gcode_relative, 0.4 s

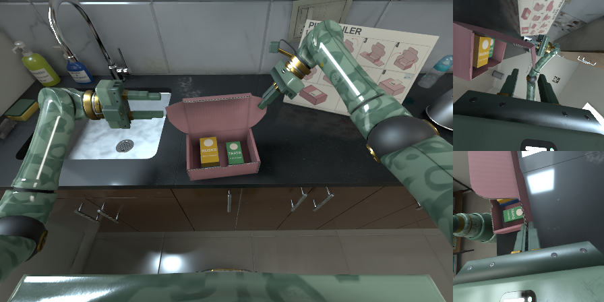R 578 -108 1021, -15 60 -79, 99 11 -11, 2. L 501 178 1080, 15 -98 -14, 16 -12 98, 41. Base. Head 0 54. Camera 125 0 1405, 58 0 -81, 0 -100 0

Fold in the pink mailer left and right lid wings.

T1 G91 G1 X0.0 Y0.0 Z0.0 A0.0 B0.0 C0.0 S3.6
T2 G91 G1 X7.0 Y20.7 Z-1.9 A17.2 B-21.4 C-20.0 S40.8
